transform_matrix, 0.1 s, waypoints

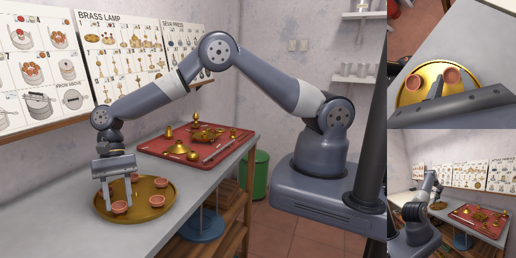R 467 428 34, -40 30 -87, 58 81 1, 41. Base. Camera 1 829 427, 49 -81 -31, -85 -52 0
matrix: -0.707 0.584 -0.399 0.467 0.504 0.811 0.295 0.428 0.496 0.007 -0.868 0.034; gripper: 0.041
base: 0.000 0.000 0.000

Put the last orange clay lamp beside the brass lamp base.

matrix: -0.707 0.584 -0.399 0.467 0.504 0.812 0.295 0.429 0.496 0.007 -0.868 0.035; gripper: 0.055
base: 0.000 -0.001 0.001
